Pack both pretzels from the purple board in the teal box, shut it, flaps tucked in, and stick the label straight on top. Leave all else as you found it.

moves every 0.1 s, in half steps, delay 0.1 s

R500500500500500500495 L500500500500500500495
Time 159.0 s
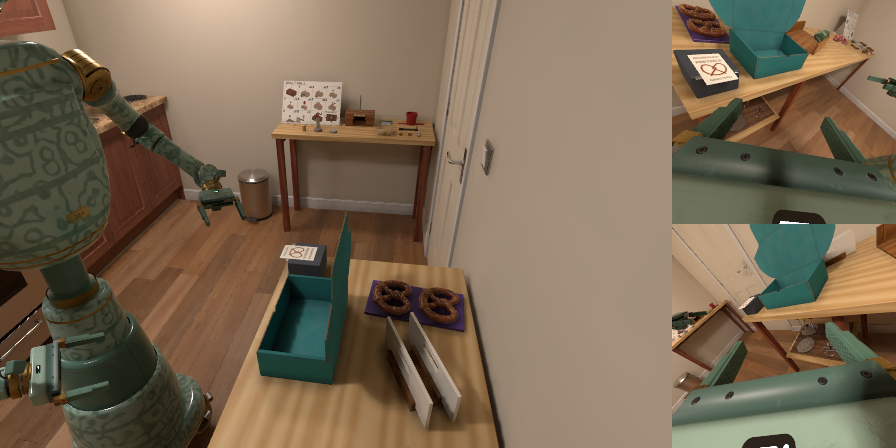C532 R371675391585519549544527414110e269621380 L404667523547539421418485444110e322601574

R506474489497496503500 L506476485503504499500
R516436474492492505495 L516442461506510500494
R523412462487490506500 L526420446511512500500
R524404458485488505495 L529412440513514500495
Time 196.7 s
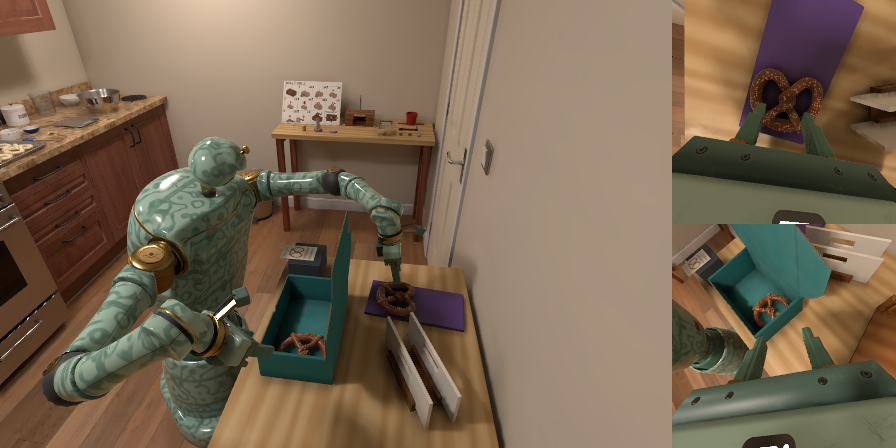C532 R461650381542574553578500438050e379651360 L542689476520598497489500401050e496640541

hold
hold
hold
L500498500
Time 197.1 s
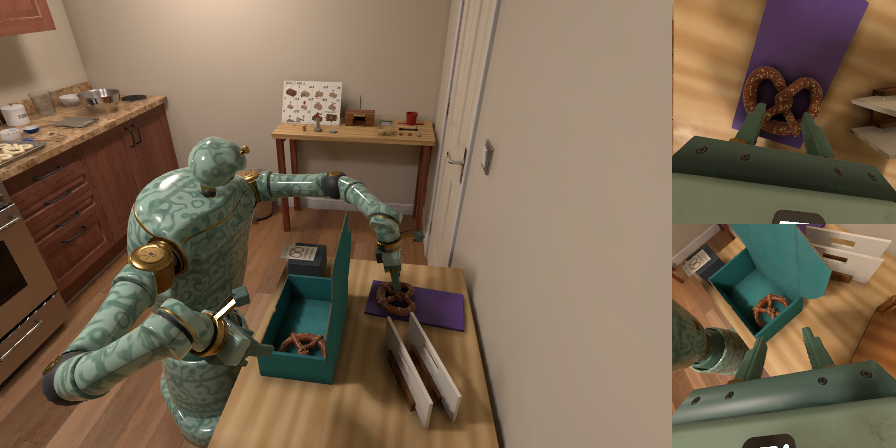C532 R461650382542574553578500438050e379651360 L542691475521598498490500401050e496641539

hold
hold
L504522500
L509546499
L510556497499502502500
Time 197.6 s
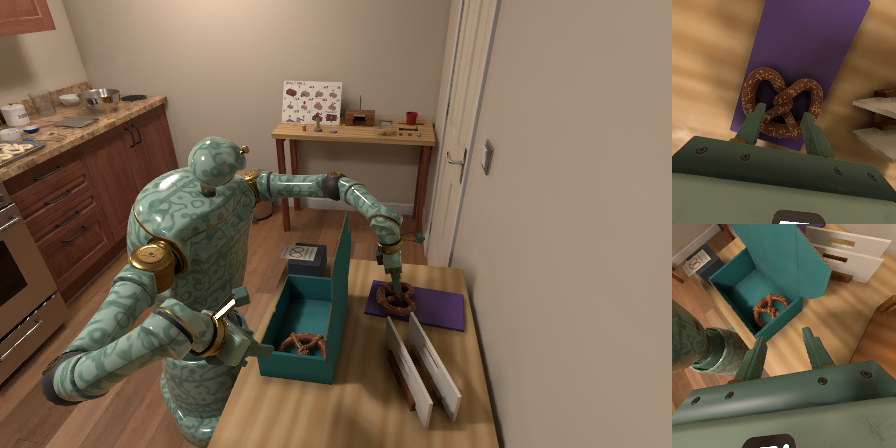C532 R461650382542574553578500438050e379651360 L543695474521598498490500401050e496642539

L510550497
L507542498
L506532500
L504518501
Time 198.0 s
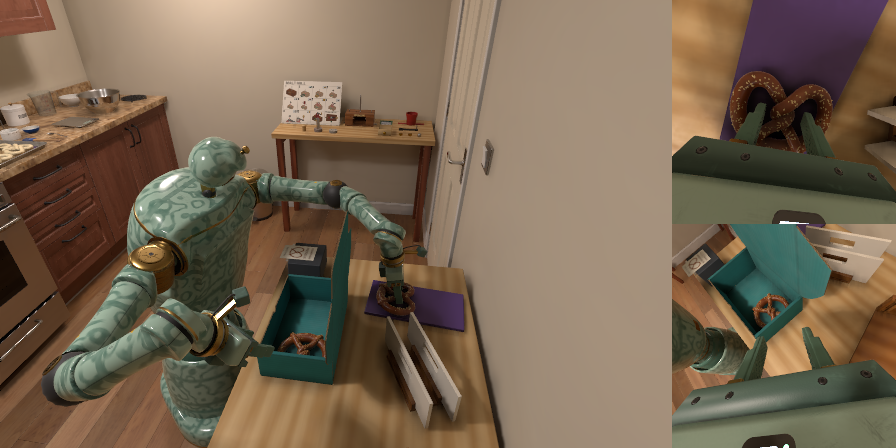C532 R461650382542574553578500438050e379651360 L545706474520598498489500401050e496649537

hold
hold
L498498499500500500497
L498498499500500500497
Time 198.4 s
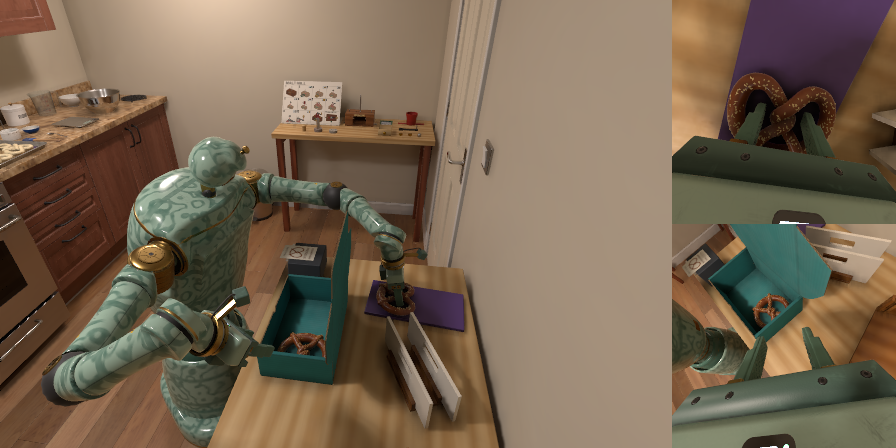C532 R461650382542574553578500438050e379651360 L545706474520598497489500401048e496650537

L498498499500500500497
L499498502
L499498502500500500497
hold
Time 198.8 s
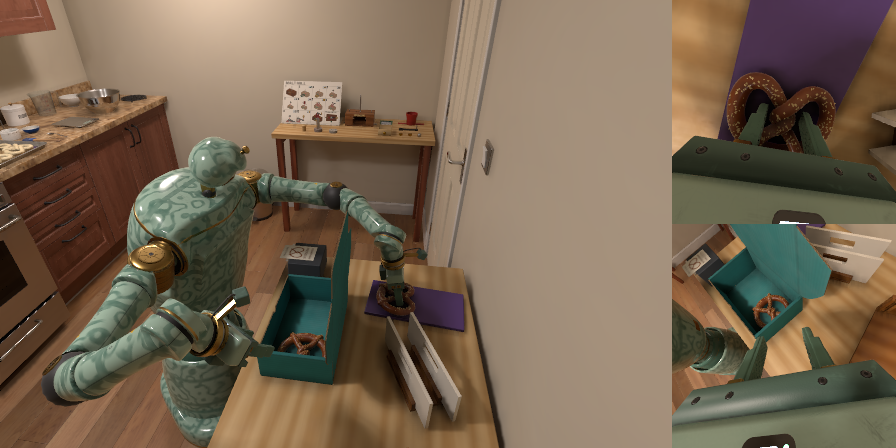C532 R461650382542574553578500438050e379651360 L545706474520598498489500401042e496650537

L498498499500500500497
hold
L500500500500500500497
L499500502
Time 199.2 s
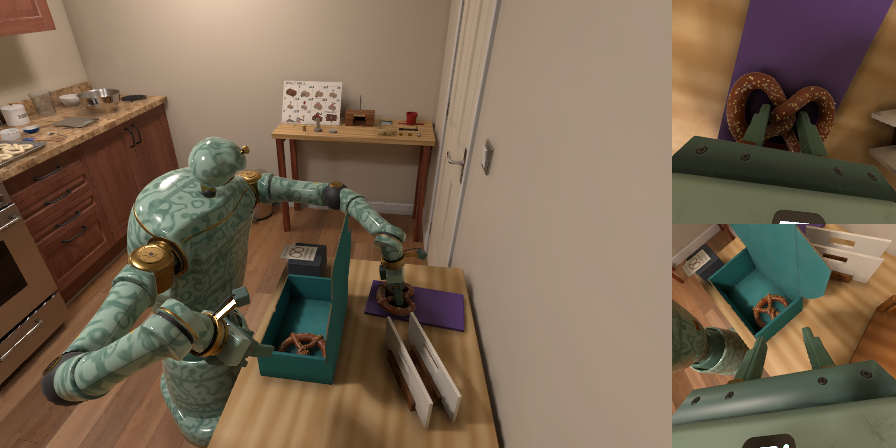C532 R461650382542574553578500438050e379651360 L545706474520598498489500401036e496650537

L497498501500500500497
hold
L500498500500500500497
hold
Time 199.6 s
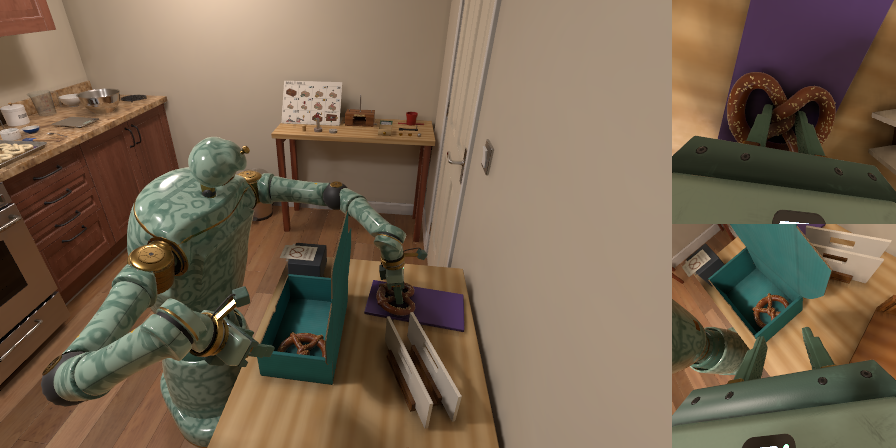C532 R461650382542574553578500438050e379651360 L545706474520598498489500401030e496650537

L500500500500500500497
hold
L497498501500500500497
hold
L499498502501500498497
L500498500501500498497
